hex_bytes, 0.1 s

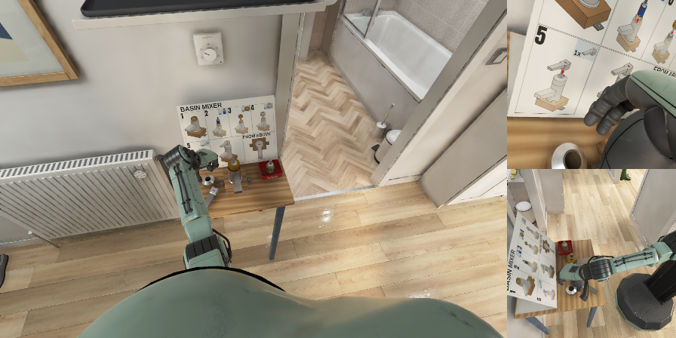R -205 826 611, 0 100 -1, 44 1 90, 66, tips 20 13 149, 31 99 150, 8 99 150, -13 48 80. Camera 1758, 0 80 61, 100 0 0

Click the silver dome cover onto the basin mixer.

8048028297F97F97FF6D1800800800800800800800800800800800800
